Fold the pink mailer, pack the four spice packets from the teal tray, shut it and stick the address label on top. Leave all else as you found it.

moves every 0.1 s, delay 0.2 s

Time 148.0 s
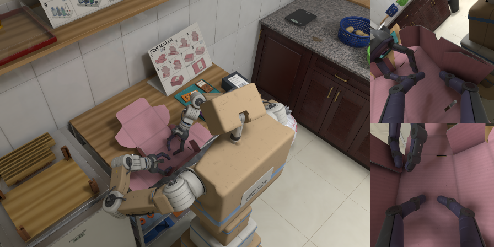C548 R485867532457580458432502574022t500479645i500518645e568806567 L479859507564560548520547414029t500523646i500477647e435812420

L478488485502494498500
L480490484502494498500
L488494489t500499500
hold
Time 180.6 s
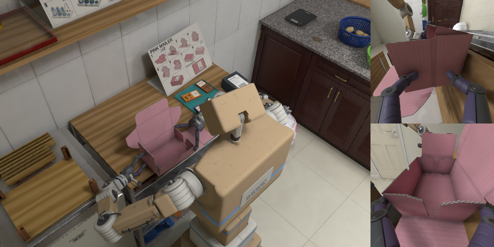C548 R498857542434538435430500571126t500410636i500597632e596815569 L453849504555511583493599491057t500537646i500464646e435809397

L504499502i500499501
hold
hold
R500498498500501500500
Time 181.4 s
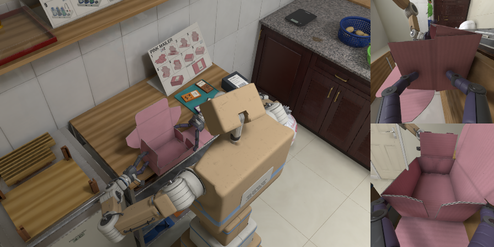C548 R498857541433538436431500573126t500409635i500598632e597816569 L455849506555506583496600495057t500537646i500463647e436811399

R498499496500503500500
R497498496
R497498496500502501500
Lt500499501
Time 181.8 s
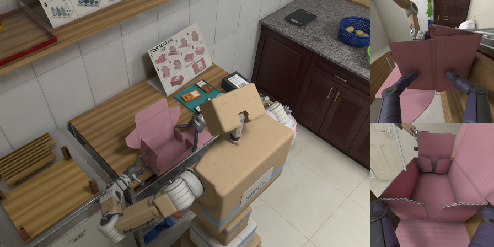C548 R497857540431538439434501575126t500408635i500598631e598817568 L455849506555507583496600495057t500537645i500463647e436811399

Lt500499501
R499498498500501500500
hold
hold
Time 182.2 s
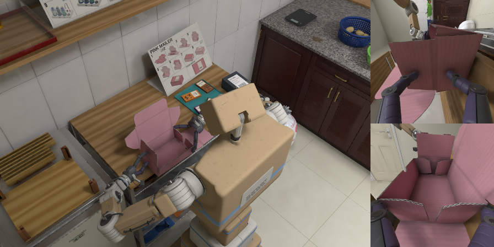C548 R496857540430537439435500576126t500408634i500598631e598818567 L455849505555507583495600495058t500538646i500463647e436811399

Lt500498500
Rt500498500i500494505
Rt500504504i500486510
Rt500506505i500487510
R500499497t500508506i500490508
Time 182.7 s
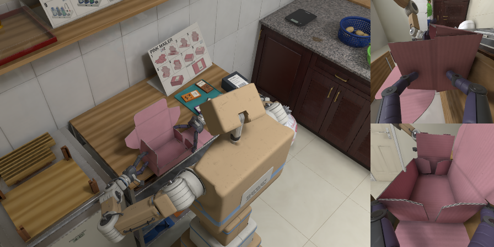C548 R496857540429537440435500576126t500405634i500596633e598818567 L455849505555507583495600494058t500537646i500463647e436811399

Lt500498501
Rt500504503i501492506 Li500501500
Ri501491506
hold
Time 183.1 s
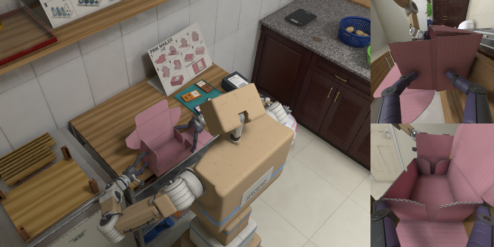C548 R496857540429537440435500576126t500409637i500595635e599818567 L454849505555508583495600494058t500537646i500463647e436811398

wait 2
L504496500495502503500t500498500
L503494498489504507500
L501494497486505510500i500501500
L500495496485505511500
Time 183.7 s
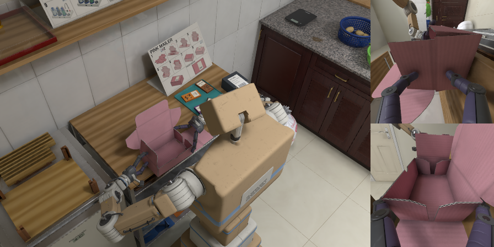C548 R496857540429537440435500576126t500410637i500592637e599818567 L455848505557517581490599487057t500537647i500463647e433807398

Rt500503502 L501494498486505512500t500500499
Ri500496502 L501493499486506513500t500501499
Rt500503502 L502492501487506513500
L502492502487506513500t500501500
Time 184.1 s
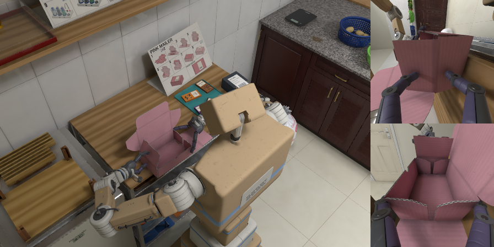C548 R496857540429537440435500576126t500411638i500590639e598818567 L455847504557539572475592471055t500536646i500464646e429797401

Rt500503503 L502492502487507513500i500499500
L502493502488507513500i500498500
L502495502492504509500
hold
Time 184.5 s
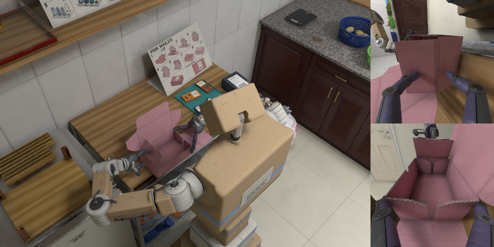C548 R496857540429537440435500576126t500412640i500589639e598818567 L454845504553563556453577457055t500537646i500465646e426789410

Li500497501
Li500496501
hold
Li500496501
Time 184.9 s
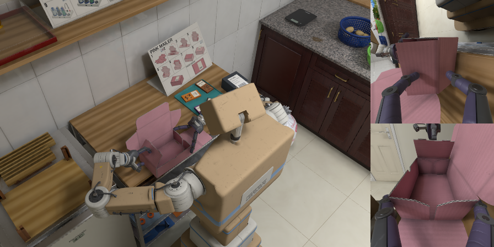C548 R496857540430537440435500576126t500412640i500589639e598818567 L455845504552566554451575455055t500537646i500465646e426788412

L502500500499500501500
L506503502495500505500
L511506504490499510500e499489524
L513509507488499513500
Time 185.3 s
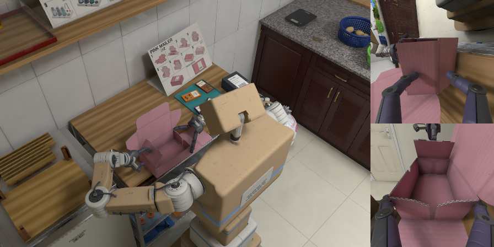C548 R496857540430537440435500576126t500412640i500589639e598818567 L455845504550569552449572453057t500537646i500463647e426787413

L513511508487499514500
L511510507486500514500i500499500
L509507506487500514500
L507506504487499514500i500501500
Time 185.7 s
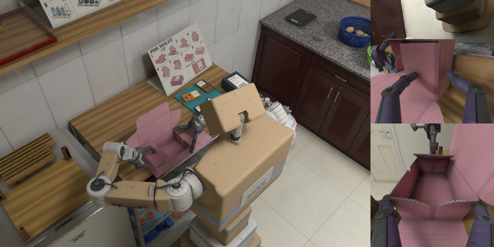C548 R496857540429537440435500576126t500412640i500589639e598818567 L459850507536585539438553442059t500537646i500461647e426783427

L506505503487499514500
R500499499 L504505502486499514500e518481546
Re498498501 L503505502487500514500i500502500e522477544
L502508501487502514500e525479543
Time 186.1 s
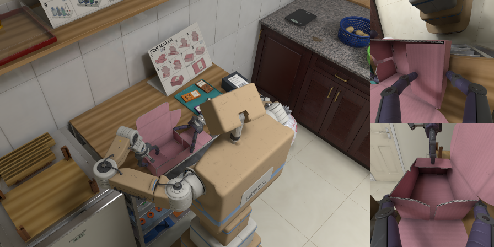C548 R496857540429537440435500576126t500413640i500589639e598818567 L461853509520595524432531434059t500537646i500462647e432777444

L501510501489505513500e526484538
Ri500496502 L499514499492505510500e522491528
Ri500494504 L498515499495503506500e516495519
Ri500493505 L498510498497501503500i500502499
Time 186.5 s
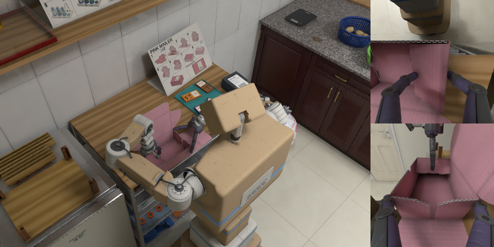C548 R496857540429537440435500576126t500413641i500589639e598818568 L461857509503600507425507434057t500537646i500463647e441770458

Ri500493505
Rt500502501 L500500498
Ri500495503 Li500501500
L500500498t500495500i500500501
